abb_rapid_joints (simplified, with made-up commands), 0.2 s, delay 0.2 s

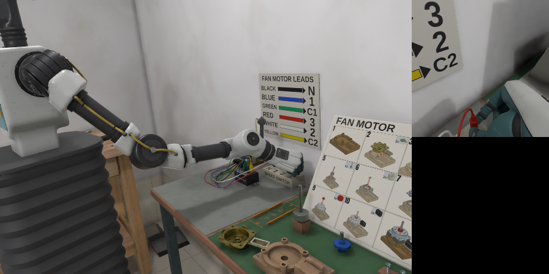R joints 30 23 52 -9 -35 86, 628 -512 56, 61 15 -77, 32 -95 6, 0, tips 16 36 124, 16 57 126, 7 45 63, -10 43 56, -22 42 51. Torso joints 429. Base. Camera -238 -1082 480, 62 74 -26, 74 -66 -12
MoveAbsJ [29.8,22.9,52.4,-8.6,-34.8,86.3], v10, fine, tool0;
g_MoveTo 0.2;
Set_thumb [15.8,35.6,124.2];
Set_index [15.7,56.9,126.4];
Set_middle [6.7,44.7,63.1];
Set_ring [-10.0,42.8,56.3];
Set_little [-21.8,41.7,51.3];
Set_torso [428.7];
Set_base [0.0,0.0,0.0];

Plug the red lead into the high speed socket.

MoveAbsJ [30.0,22.9,51.9,-7.5,-35.1,85.7], v30, fine, tool0;
g_MoveTo 0.0;
Set_thumb [16.0,41.6,122.2];
Set_index [18.0,49.4,124.5];
Set_middle [6.7,44.7,63.0];
Set_ring [-10.1,43.0,56.2];
Set_little [-21.2,40.9,51.7];
